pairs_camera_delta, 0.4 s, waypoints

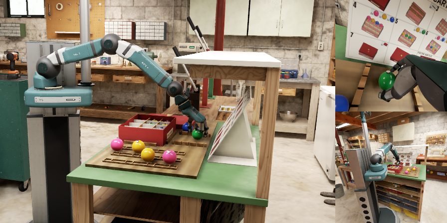R 143 99 1609, 6 86 50, 80 26 -54, 43, tips 15 7 125, 15 87 125, 6 43 74. Base. Camera 1308, 3 -98 -20

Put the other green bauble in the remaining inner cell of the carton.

position x=+3 y=+0 z=+0 rotation rx=+0.1 ry=-6.8 rz=+10.8 grip=+1 thumb thumb_x=+0 thumb_y=-1 thumb_z=+0 index index_x=+0 index_y=+1 index_z=+0 middle middle_x=+0 middle_y=+0 middle_z=+0 | base forward=+0 left=+0 turn_left=+0.0
